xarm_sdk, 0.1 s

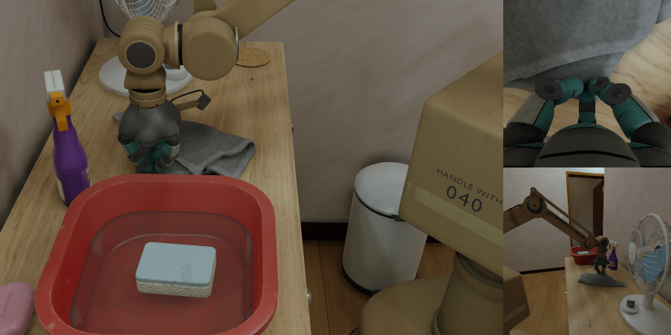R 553 -459 26, 0 0 -100, 72 70 0, 9, tips 0 -17 118, 12 7 120, -12 7 120. Camera 1014 226 624, -57 -56 -60, -71 70 3
arm.set_servo_cartesian([553.1, -458.9, 25.9, 179.9, 0.0, 134.1])
arm.set_gripper_position(56)
arm.move_thumb(0.0, -16.8, 117.9)
arm.move_index(12.2, 7.0, 119.8)
arm.move_middle(-11.7, 6.7, 120.0)

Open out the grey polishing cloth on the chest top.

arm.set_servo_cartesian([563.1, -472.9, 19.6, 179.9, 0.0, 133.9])
arm.set_gripper_position(71)
arm.move_thumb(0.0, -17.6, 119.2)
arm.move_index(13.2, 7.3, 120.9)
arm.move_middle(-13.2, 7.5, 121.2)
